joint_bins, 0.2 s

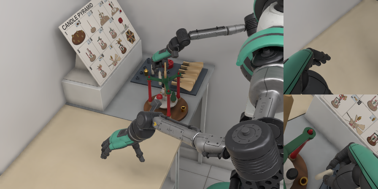R joints 16 46 -33 103 28 -57 31, 484 -236 132, 1 -1 -100, 99 12 1, 1, tips 15 34 124, 16 58 126, 7 44 64, -10 41 57, -21 41 52. L joints 63 92 -86 122 49 -41 49, 405 359 227, -1 -1 -100, -100 0 1, 96, tips 15 12 123, 21 -106 124, 4 -106 125, -13 -107 122, -28 -104 102. Torso joints 442. Base. Camera 45 1028 1075, 31 -72 -62, -93 -35 -6

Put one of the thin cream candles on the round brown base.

120 124 125 131 115 131 136 0 128 128 128 128 128 128 128 128 128 128 128 128 128 128 128 128 128 128 128 128 128 128 255 128 128 128 128 128 128 128 128 128 128 128 128 128 128 128 128 128 128 128
